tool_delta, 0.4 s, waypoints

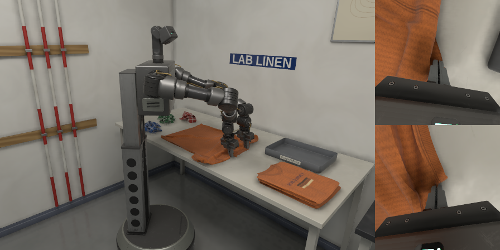R 287 720 1520, 18 97 16, 67 0 -74, 2. L 417 719 1651, 21 96 19, 67 0 -74, 2. Base. Camera 736, 0 32 95, 100 -1 0

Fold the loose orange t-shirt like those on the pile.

R499503498500500500498 L500503498500500500499 B500500500
